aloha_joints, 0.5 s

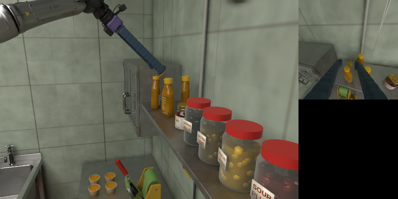R joints -29 11 60 -9 61 24, 801 367 1842, 71 24 -66, 18 -97 -16, 72. Torso joints 364. Camera 529 -653 1945, 22 94 -25, 97 -23 0
[-0.513, 0.199, 1.044, -0.165, 1.061, 0.423, 0.38, 0.364]

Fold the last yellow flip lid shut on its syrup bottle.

[-0.501, 0.263, 1.050, -0.162, 0.990, 0.423, 0.38, 0.364]
